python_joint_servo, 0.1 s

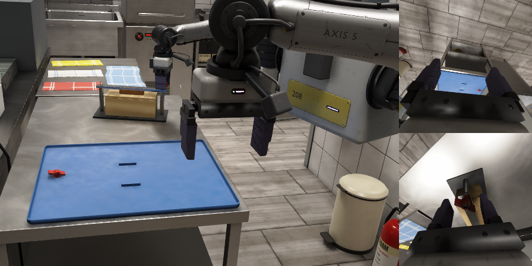R joints 85 120 -92 117 -91 83 -142, 201 -622 983, 0 0 -100, 66 75 0, 56. L joints 119 39 -109 80 112 -93 110, 592 270 1179, 1 -2 -100, 95 -31 1, 94. Torso joints 323. Base. Camera 922 684 1415, -52 -76 -39, -84 55 6
right.servo_j([1.484, 2.098, -1.603, 2.044, -1.582, 1.453, -2.474])
right.gripper.move(0.056)
left.servo_j([2.071, 0.683, -1.904, 1.393, 1.955, -1.617, 1.917])
left.gripper.move(0.094)
torso.move(0.323)
base.move(0.000, 0.000, 0.000)

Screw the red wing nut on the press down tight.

right.servo_j([1.483, 2.099, -1.604, 2.046, -1.583, 1.451, -2.133])
right.gripper.move(0.050)
left.servo_j([2.070, 0.683, -1.905, 1.394, 1.954, -1.616, 1.917])
